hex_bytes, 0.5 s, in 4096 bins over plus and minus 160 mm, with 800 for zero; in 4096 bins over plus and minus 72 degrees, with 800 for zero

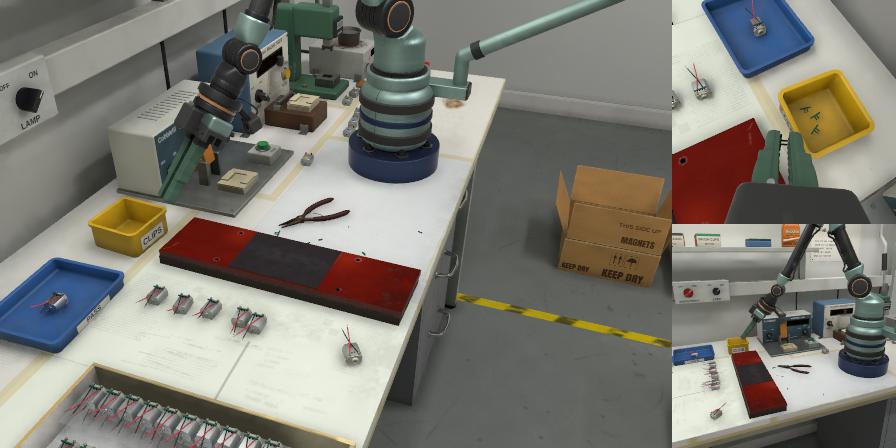R -251 488 828, -49 79 -37, -60 0 80, 7. Camera 578, 0 55 84, 100 -1 0

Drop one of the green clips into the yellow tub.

88C9DAB457B48408DDC70
